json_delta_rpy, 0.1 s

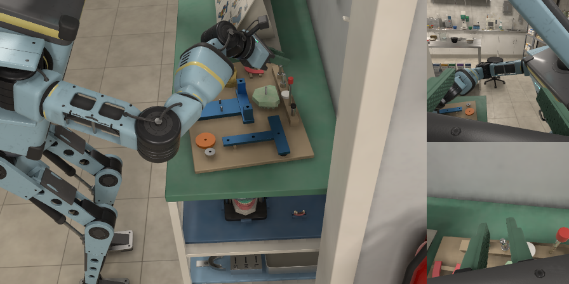R 673 -31 134, 77 30 -56, 36 -93 -1, 24. L 372 193 448, -14 -99 -7, -97 15 -18, 110. Camera 514 -1193 990, -3 71 -70, 100 -3 -6

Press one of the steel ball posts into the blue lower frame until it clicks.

{"right": {"position": {"x": 1.2, "y": 0.1, "z": -9.3}}}
